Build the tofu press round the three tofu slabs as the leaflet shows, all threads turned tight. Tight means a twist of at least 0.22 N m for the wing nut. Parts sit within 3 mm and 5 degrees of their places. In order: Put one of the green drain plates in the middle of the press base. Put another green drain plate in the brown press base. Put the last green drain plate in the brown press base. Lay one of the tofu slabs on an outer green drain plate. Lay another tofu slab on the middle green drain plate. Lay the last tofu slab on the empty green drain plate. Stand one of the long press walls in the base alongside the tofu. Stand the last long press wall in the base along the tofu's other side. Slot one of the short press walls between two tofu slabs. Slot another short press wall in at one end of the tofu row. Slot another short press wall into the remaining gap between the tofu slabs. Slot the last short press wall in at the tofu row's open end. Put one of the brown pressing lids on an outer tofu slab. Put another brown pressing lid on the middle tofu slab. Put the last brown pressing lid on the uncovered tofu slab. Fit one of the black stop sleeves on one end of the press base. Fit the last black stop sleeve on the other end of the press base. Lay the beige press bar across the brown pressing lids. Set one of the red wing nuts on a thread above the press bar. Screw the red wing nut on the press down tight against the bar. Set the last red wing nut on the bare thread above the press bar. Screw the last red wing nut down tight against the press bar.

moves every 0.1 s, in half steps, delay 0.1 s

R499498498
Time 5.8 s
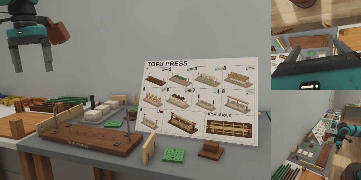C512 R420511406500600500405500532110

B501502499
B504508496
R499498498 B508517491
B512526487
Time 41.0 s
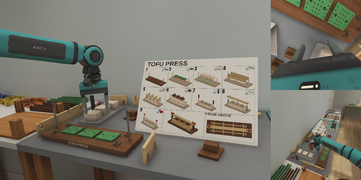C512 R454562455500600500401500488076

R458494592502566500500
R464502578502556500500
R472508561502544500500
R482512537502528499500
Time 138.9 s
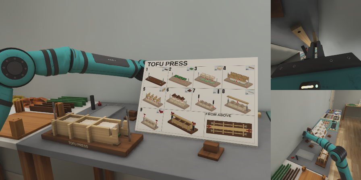C512 R551562495579561498530464589009

R373460524487498506500
R373464518487494505500
R370466508489488504500
R371470498488482502500
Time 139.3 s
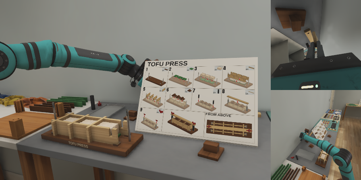C512 R530556499577563495529472592009

R370472485490476501500
R373476475492470500500
R375478467492466500500
R378480457494462499500
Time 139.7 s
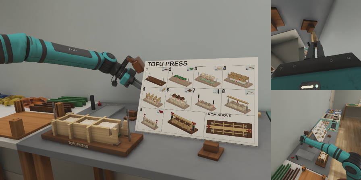C512 R507551496578563503515478596009

R383482448494460499500
R388484437494458498500
R396484426492458498500
R407486414492456497500
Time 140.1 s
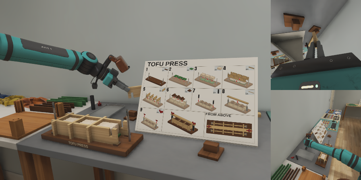C512 R487548487576562519490482598009

R420486403492456497500
R434486393494458499500
R446488394494460498500
R457488398494464498500
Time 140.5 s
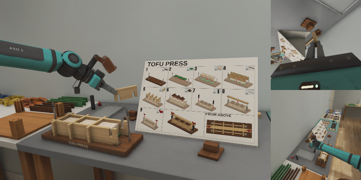C512 R473546470569563536465487593009

R465490403493466497500
R467490402493468497500
R469492401492468498500
R474492397494466499500
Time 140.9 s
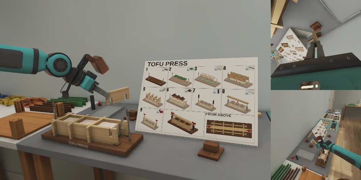C512 R467545452562563547446491584009

R480492394494466498500
R491492388495464496500
R500490382495464496500
R516492378494466497500
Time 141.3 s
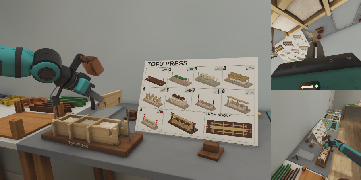C512 R464544433552564557430494571009

R528494379494468497500
R540498384495470497500
R544500390495472496500
R539510406494478499500
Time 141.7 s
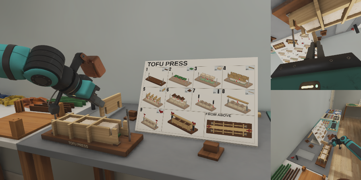C512 R469544412541565564417498556009

R530518428494482499500
R518524456
R507524480
R501518493
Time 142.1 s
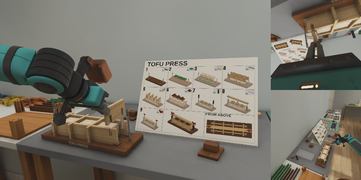C512 R474547401535566566412499547009

hold
hold
hold
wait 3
R497500499
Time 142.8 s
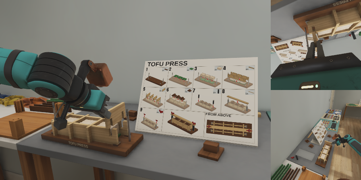C512 R474549400535567566412499547009

R497504499500498500500
R496508500
R497510499
R497510499
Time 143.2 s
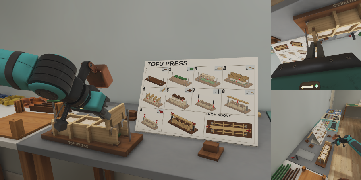C512 R474550400534567566412499547009

R497510499
R498512501
R498512501
R497512499
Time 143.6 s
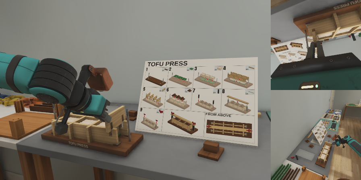C512 R474553400534567566412499547009

R497512499
R497512499
R497512499
R497510499
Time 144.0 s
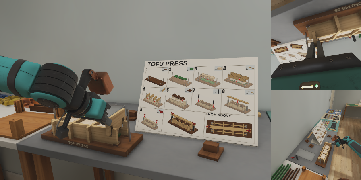C512 R474555400534567566412499547009

R497510499
R497510499
R497512499
R497512499
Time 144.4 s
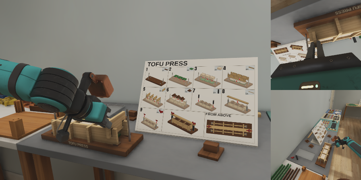C512 R474557400534567566412499547009

R497512499
R499512498
R499512498
R499512498
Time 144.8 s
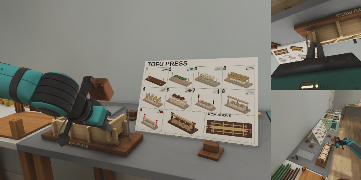C512 R474560400534567566412499547009

R499512498
R499512498
R499512498
R497510499
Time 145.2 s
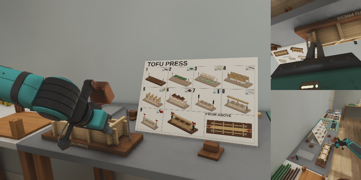C512 R474563400534566566411499546009

R497508499
R497504499
R497502499
hold
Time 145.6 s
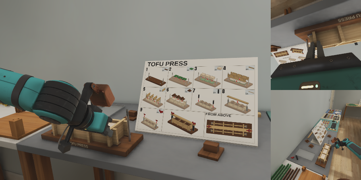C512 R474564400534566566412499547009

hold
R497498499500500500535
hold
hold
hold
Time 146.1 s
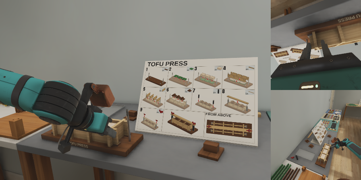C512 R474564400534566566412499547043

hold
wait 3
R500474500
R506450499498496501500
R528430497491482505500
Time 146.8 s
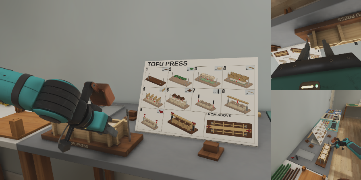C512 R474562400534566566411499547044

R554430492481468507500
R585452487473452509500
R604474484467442509500
R614496483465436508500
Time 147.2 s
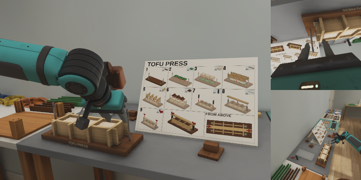C512 R485552399518575563404500527044

R617508481462436505500
R616516479462436499500
R617518479462436495500
R620520478462436491500
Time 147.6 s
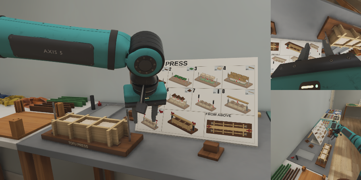C512 R506554395494589546401500488044

R623522479464436488500
R624522478465436484500
R624522479467436481500
R620524480469440478500
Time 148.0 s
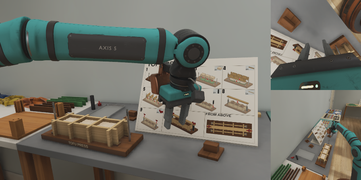C512 R528558391488597521413500451044

R613526482472444477500
R595528485478454480500
R573528489485464484500
R541524494492478488500
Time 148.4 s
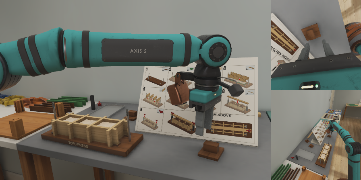C512 R549564388496600502435499424044

R519516497496488493500
R504510499
hold
hold
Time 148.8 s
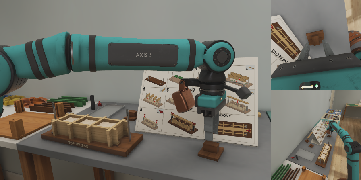C512 R552567388499600500440499420044

hold
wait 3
R494516499
R494534499
R496544501
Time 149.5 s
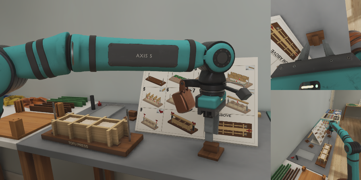C512 R552569388499600500440500420044

R497542500
R497530500
R497520500
R497508500
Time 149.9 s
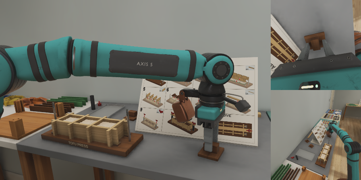C512 R552576388499600500440500420044

hold
hold
hold
R497496500500502500473
hold
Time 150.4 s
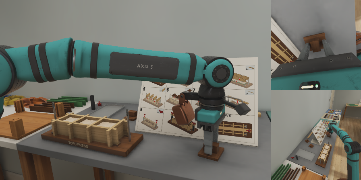C512 R552577388499600500439500420044

hold
hold
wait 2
R496474501
R491446502500502500500
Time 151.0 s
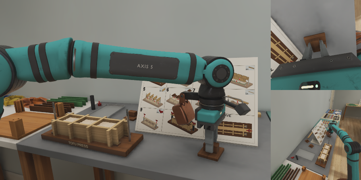C512 R552576388499600500439499421025

R478414507500510500500
R463398511500518500500
R441396519500528500500
R421402525500536500500
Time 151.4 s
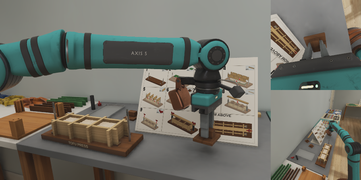C512 R548563389499600500433499425025

R406418531500544500500
R395430535500550500500
R387444539500554500500
R384452541500556500500
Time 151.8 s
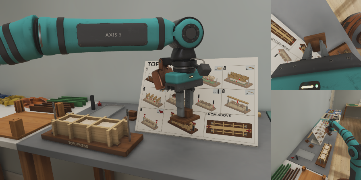C512 R529548396499600500414499450025

R382460540500556500500
R380464539500558500500
R379466539500558500500
R379466540500558500500
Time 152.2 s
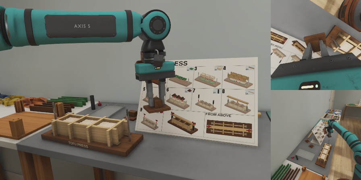C512 R508542403500600500401500483025

R379470542500558500500
R378478542502558500500
R378492541502558500500
R381510540500556500500
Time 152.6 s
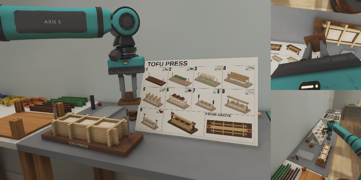C512 R487538410500600500402500519025

R396538534500550500500
R418560527500540500500
R447570517500526500500
R470564511500514500500
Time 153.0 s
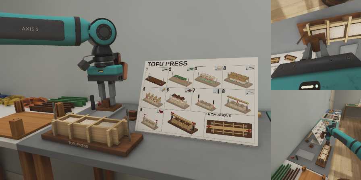C512 R473546415500600500409500542025

R487548504
R494530501
R497514499
R497504499
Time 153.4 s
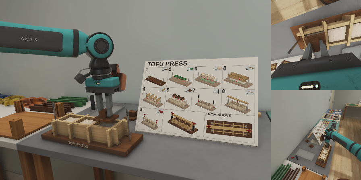C512 R471554416500600499411500546025

R497500499
hold
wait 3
R497504499
R497510499502502499500
